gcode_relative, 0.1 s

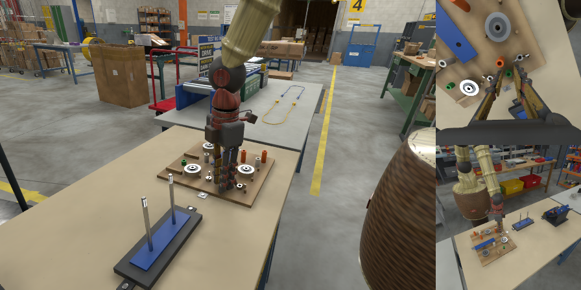R 504 232 25, 1 0 -100, -99 17 -1, 27. Base. Camera 145 611 396, 63 -63 -45, -70 -72 3

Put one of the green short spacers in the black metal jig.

G91 G1 X-0.4 Y-0.2 Z-0.5 A0.0 B0.0 C0.0 S8.8
